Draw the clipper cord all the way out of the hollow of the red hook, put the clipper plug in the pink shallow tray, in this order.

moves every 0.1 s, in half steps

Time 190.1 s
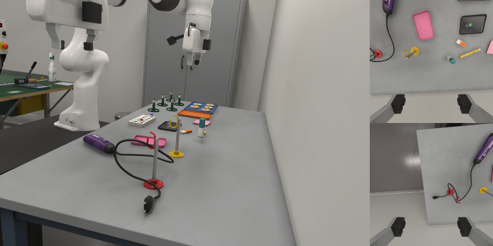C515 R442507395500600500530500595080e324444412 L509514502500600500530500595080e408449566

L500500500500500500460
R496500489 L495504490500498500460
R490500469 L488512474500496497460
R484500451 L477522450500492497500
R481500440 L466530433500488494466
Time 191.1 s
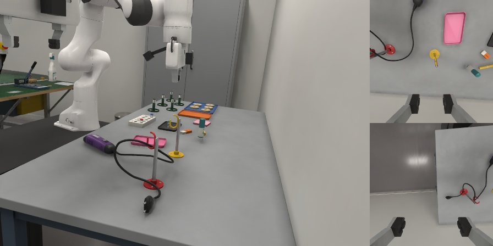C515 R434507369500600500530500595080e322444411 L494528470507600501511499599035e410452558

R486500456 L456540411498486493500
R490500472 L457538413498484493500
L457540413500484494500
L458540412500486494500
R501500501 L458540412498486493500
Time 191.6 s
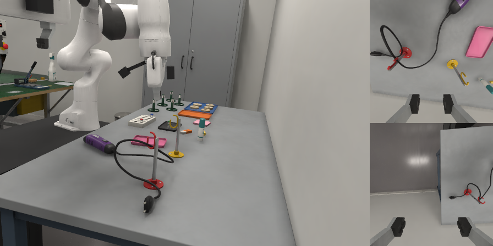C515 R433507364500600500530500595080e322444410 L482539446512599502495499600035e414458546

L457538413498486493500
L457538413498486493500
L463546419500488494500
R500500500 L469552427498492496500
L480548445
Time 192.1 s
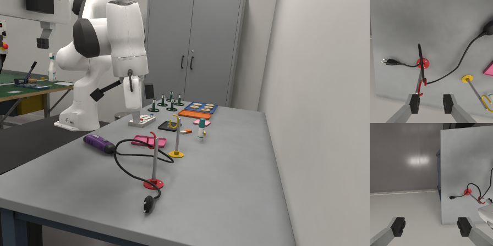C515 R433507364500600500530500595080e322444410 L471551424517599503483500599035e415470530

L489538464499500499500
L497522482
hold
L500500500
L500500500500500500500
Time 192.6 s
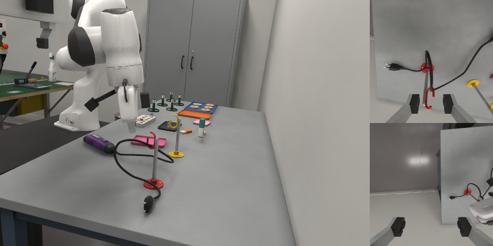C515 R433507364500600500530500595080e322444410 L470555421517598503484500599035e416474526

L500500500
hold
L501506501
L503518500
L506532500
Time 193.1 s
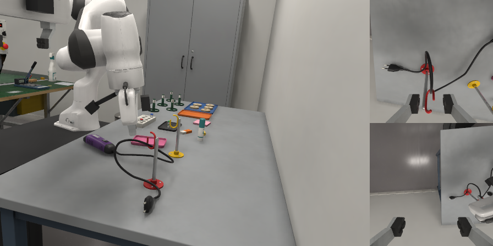C515 R433507364500600500530500595080e322444410 L471558421517598503483500599035e416475526

L507540501500502500500
L507536501
L507528501
L503516500
hold
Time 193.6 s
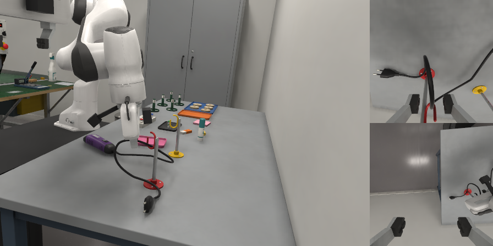C515 R433507364500600500530500595080e322444410 L472566421517599503484500599035e418478524

L500500500
hold
L500500500500500500465
hold
hold
hold
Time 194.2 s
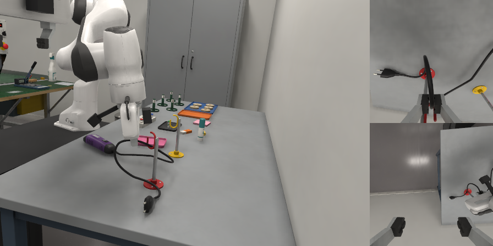C515 R433507364500600500530500595080e322444410 L472566421517598503484500599005e418478524

hold
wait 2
L500492500
L501480499
L501470499
L500468500
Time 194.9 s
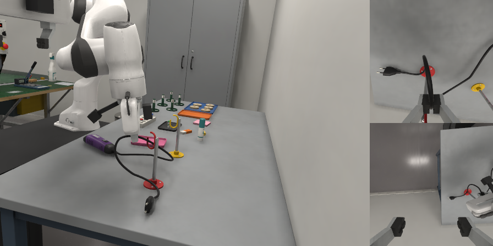C515 R433507364500600500530500595080e322444410 L472562421517598503484500599005e417477525

L492472506
L484478512
L474486517
L467492522
L458500527
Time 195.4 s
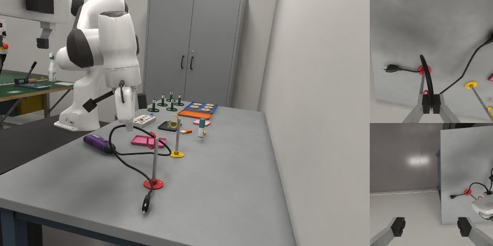C515 R433507364500600500530500595080e322444410 L467557424517598502484500599005e414470529

L450504533
L448520537
L454540537
L464560535
L473566530
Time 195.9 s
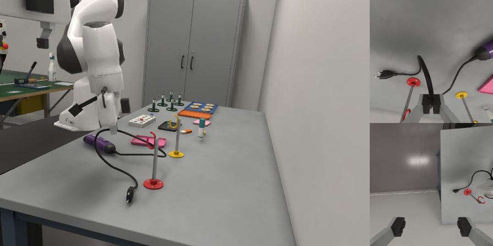C515 R433507364500600500530500595080e322444410 L455565434518598502484500599005e409464534

L483558522
L490544515
L493522507
L497508503
hold
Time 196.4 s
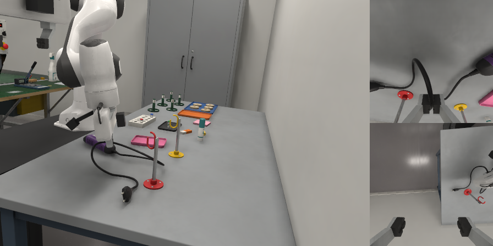C515 R433507364500600500530500595080e322444410 L452575437517598502484500599005e410465533

hold
L500500500500500500540
L500500500500500500540
L500500500500500500540
L500500500500500500536
hold
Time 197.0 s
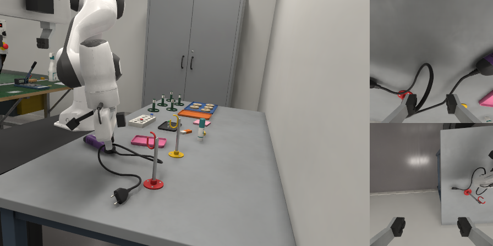C515 R433507364500600500530500595080e322444410 L452575437517598503485500599045e410465533

hold
hold
hold
hold
hold
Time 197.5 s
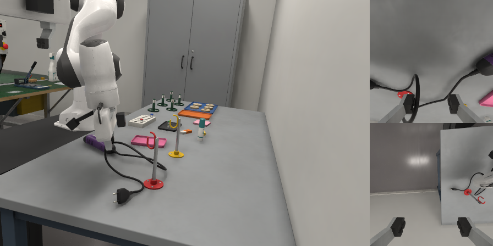C515 R433507364500600500530500595080e322444410 L452575437517598503485500599050e410465533

hold
L501490499499496501500
L503474497497490503500
L510460480493482505500
L519458458489472506500
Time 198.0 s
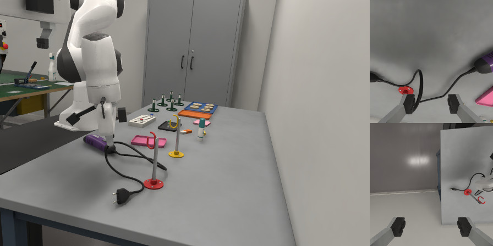C515 R433507364500600500530500595080e322444410 L453569435515599501477503597050e410464534

L529474437488468508500
L536490423488468508500
L542502414488468505500
L543504412486468504500
L540514415485466502500
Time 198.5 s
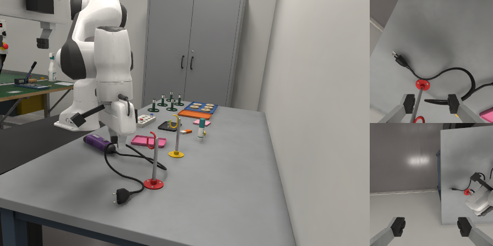C515 R433507364500600500530500595080e322444410 L463566415509599494447510584050e415477523

L540526418483464501500
L533546433483466501500
L523560453484470500500
L512560471487476499500
L507544483490484499500e492530482
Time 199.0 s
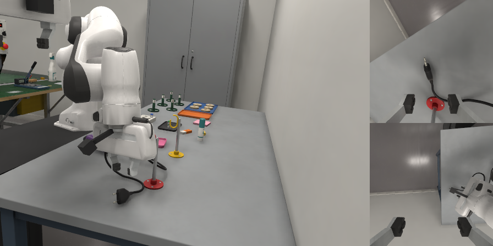C515 R433507364500600500530500595080e322444410 L470578399511598484424518563050e418497513

L505524491493492499500e487514488
hold
L500502500
hold
L500502500
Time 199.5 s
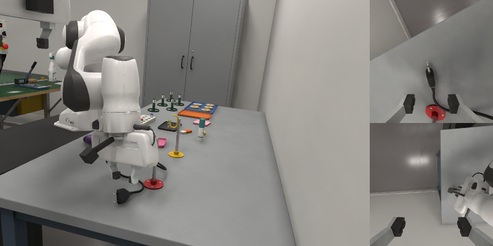C515 R433507364500600500530500595080e322444410 L471581398512598482422521559050e417499511

L500508497
L501520493500502497500e492518491
L501532487498504496500e491530486
L500540482497506497500e496540486
L502538483497506497500
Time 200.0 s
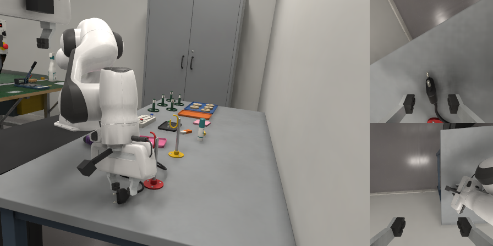C515 R433507364500600500530500595080e322444410 L471589395513597480425523562050e416505509

L501530487
L498516493
L500506497499500499500
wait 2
L500506500500500500460
L500506500500500500460
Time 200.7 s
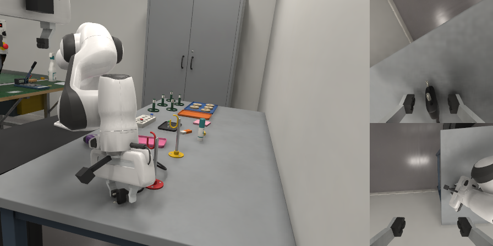C515 R433507364500600500530500595080e322444410 L471591393514597480425524562050e416510508

L500506500499500499460
L500506500499500499460
L500500500500500500478
hold
hold
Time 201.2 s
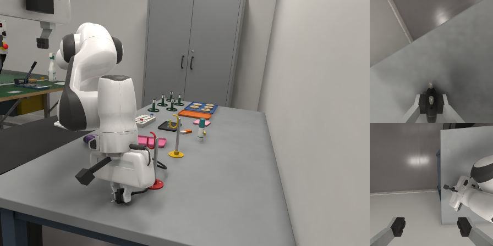C515 R433507364500600500530500595080e322444410 L471592393514597479425524562013e416510508

hold
hold
L497496500500502500500
L490488505501512499500
L481476512505524497500
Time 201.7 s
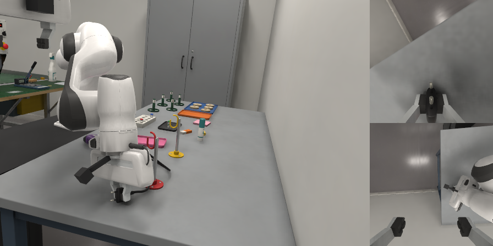C515 R433507364500600500530500595080e322444410 L470591394514597479428524565013e415508508

L472460523508540497500
L464452535511552496500
L460456548514558496500
L461466556517560496500
L464476567514562496500
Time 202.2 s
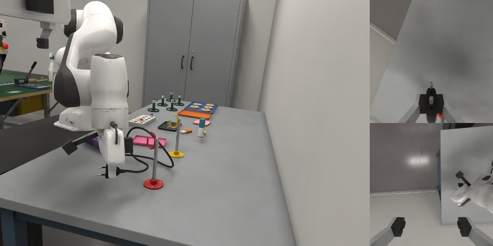C515 R433507364500600500530500595080e322444410 L460580404509598483469519593013e414488515

L469484577514562496500
L472492582514562496500
L475496582515562498500
L481496585513562498500
L488496586513562498500
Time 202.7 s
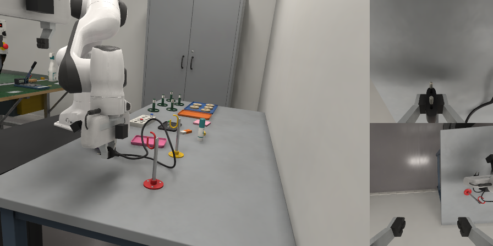C515 R433507364500600500530500595080e322444410 L453578426506599490530508595013e414471529

L495498590511562499500
L504500592511562499500
L513500594508562499500
L516500594508562499500
L518502594510562501500
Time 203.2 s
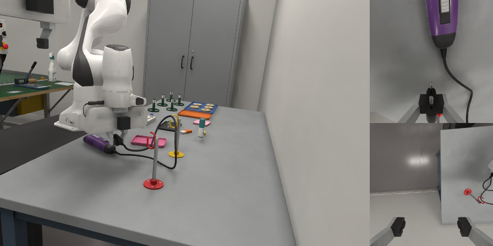C515 R433507364500600500530500595080e322444410 L454577451504600495579500561013e414460543

L518502594510564501500
L520502595508562499500
L520500595508562499500
L518500594508562499500
L518502594508562499500
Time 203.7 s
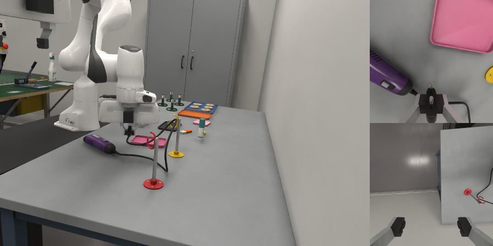C515 R433507364500600500530500595080e322444410 L459577477503600501600497504013e411453555

L523504595508560499500
L531506592507556501500
L546512581506540502500
L555518565506522502500
L551518542506510502500
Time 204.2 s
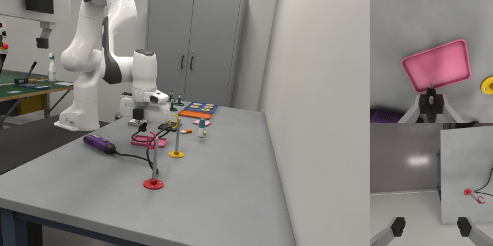C515 R433507364500600500530500595080e322444410 L469580500504600505592499460013e411451562

L535514523
L518506510
hold
hold
hold
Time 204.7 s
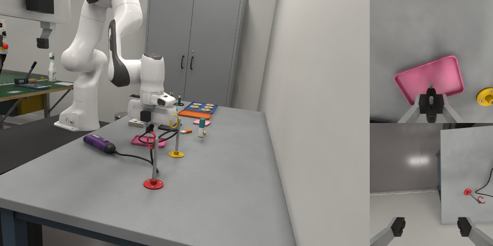C515 R433507364500600500530500595080e322444410 L474582503503600506591500459013e414452562

hold
hold
L500518500
L500536500
L500542503
L500534503
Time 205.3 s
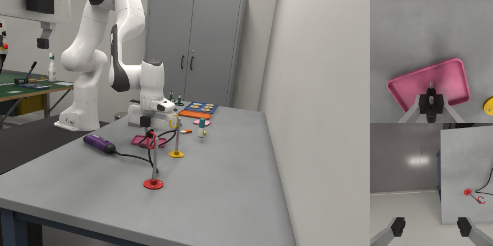C515 R433507364500600500530500595080e322444410 L474588503503600507591500459013e419455561

L500520500
hold
hold
hold
hold
L499502501500500500532
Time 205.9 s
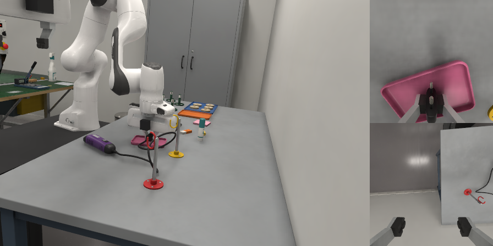C515 R433507364500600500530500595080e322444410 L474590503503600506591500459013e421456560

hold
L500500500
hold
hold
hold
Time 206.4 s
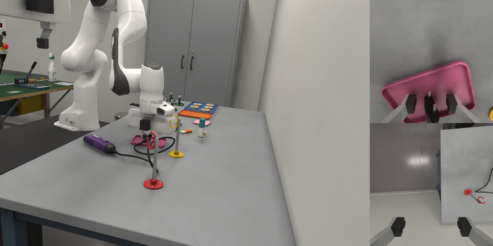C515 R433507364500600500530500595080e322444410 L474591503503600506591500459045e421456560

L500494500
L499480499
L497460500
L490440505
L484430512
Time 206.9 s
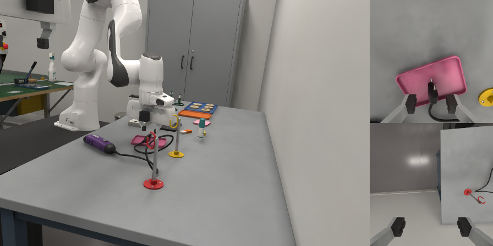C515 R433507364500600500530500595080e322444410 L473580504503600506591499459045e414452563

L478430518
L479440521
L484456518
L491474510
L496490504
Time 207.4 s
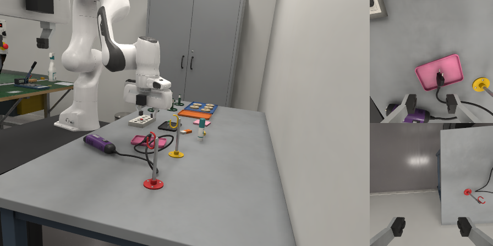C515 R433507364500600500530500595080e322444410 L469568508504600506591499459045e398446568

hold
hold
hold
hold
hold
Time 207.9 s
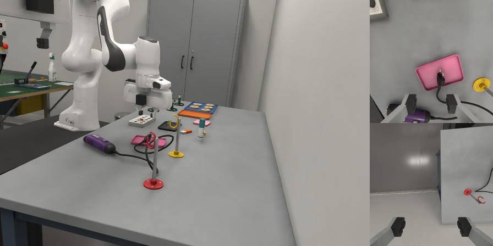C515 R433507364500600500530500595080e322444410 L469568508503600506591500459045e397446568

hold
hold
hold
hold
hold
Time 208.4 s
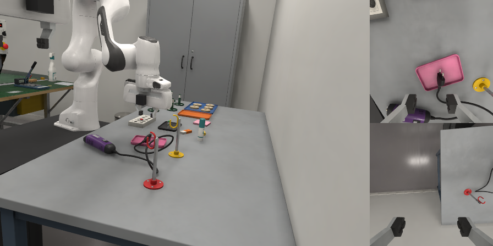C515 R433507364500600500530500595080e322444410 L469568508503600506591500459045e397446568

done
